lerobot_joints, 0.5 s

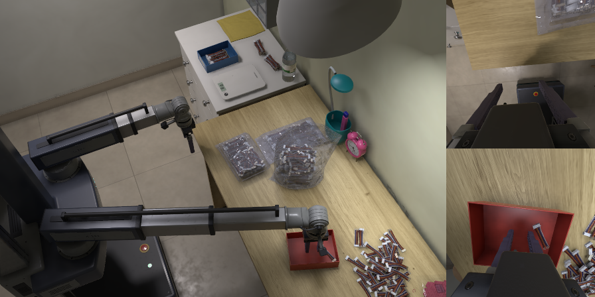R joints 22 210 210 0 -90 -94, 811 -478 778, 0 0 -100, 95 -31 0, 30. L joints 0 41 69 0 -90 0, 560 170 779, 0 0 -100, 0 -100 0, 80. Torso joints 528. Camera 376 -1064 2342, 16 58 -80, 93 -36 -8
{"right_j1.pos": 22.0, "right_j2.pos": 210.1, "right_j3.pos": 210.1, "right_j4.pos": -0.1, "right_j5.pos": -89.9, "right_j6.pos": -94.1, "right_grip.pos": 38, "left_j1.pos": 0.1, "left_j2.pos": 40.8, "left_j3.pos": 68.7, "left_j4.pos": 0.0, "left_j5.pos": -90.0, "left_j6.pos": -0.1, "left_grip.pos": 100, "t1.pos": 527.8}

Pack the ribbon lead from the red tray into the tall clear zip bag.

{"right_j1.pos": 21.9, "right_j2.pos": 225.1, "right_j3.pos": 225.1, "right_j4.pos": 0.0, "right_j5.pos": -90.0, "right_j6.pos": -113.6, "right_grip.pos": 34, "left_j1.pos": 0.1, "left_j2.pos": 40.8, "left_j3.pos": 68.7, "left_j4.pos": 0.0, "left_j5.pos": -90.0, "left_j6.pos": -0.1, "left_grip.pos": 100, "t1.pos": 527.7}
